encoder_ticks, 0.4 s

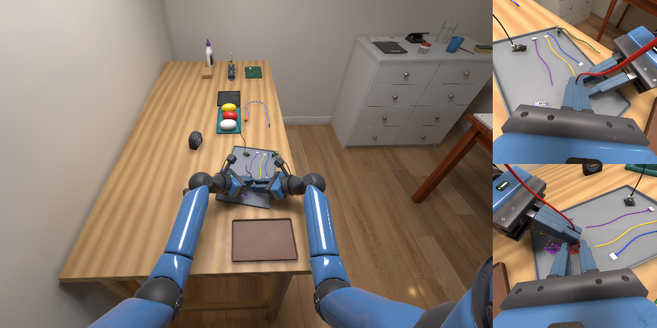R joints 11 17 85 53 -74 115, 648 -153 24, 53 67 -51, 78 -62 0, 21. L joints -20 30 69 43 -58 126, 666 -130 35, 39 -75 -54, -89 -45 -2, 1. Torso joints 580. Camera 108 -14 707, 69 -13 -72, -18 -98 0
2174,2239,3018,2648,1208,3359,21,1824,2385,2828,2532,1393,3478,1,580

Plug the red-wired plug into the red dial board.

2174,2241,3014,2649,1206,3358,0,1835,2420,2762,2574,1360,3401,0,580
